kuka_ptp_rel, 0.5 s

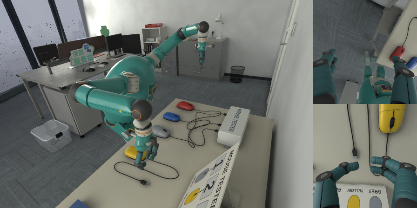R joints 116 133 -93 98 103 -87 -87, 312 -629 77, -2 -3 -100, 24 97 -3, 23, tips 0 -21 129, 12 20 131, -12 19 130. L joints 151 71 -90 98 -59 99 -30, 479 165 237, 0 0 -100, 0 -100 0, 126, tips 0 75 145, 12 -74 147, -12 -74 147. Torso joints 335. Base. Camera 506 -1055 589, -26 83 -48, 96 26 -8

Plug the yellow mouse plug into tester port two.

R: PTP_REL {A1 -0.45, A2 0.84, A3 -7.18, A4 -2.89, A5 -0.24, A6 6.53, A7 -5.62}
R: GRIP(23.3)
